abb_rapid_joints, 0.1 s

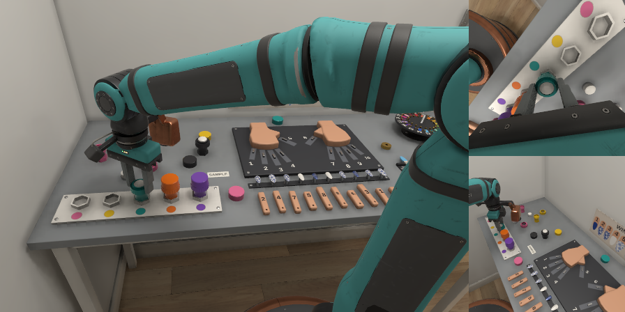R joints -65 -6 116 0 69 85, 276 472 59, 0 0 -100, 34 94 0, 42. Camera -226 234 527, 81 3 -59, 8 -100 5
MoveAbsJ [-65.4,-5.6,116.4,0.2,68.9,85.5], vmax, fine, tool0;
g_MoveTo 41.5;

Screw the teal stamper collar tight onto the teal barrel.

MoveAbsJ [-65.6,-5.5,116.5,0.0,68.8,123.7], vmax, fine, tool0;
g_MoveTo 31.6;
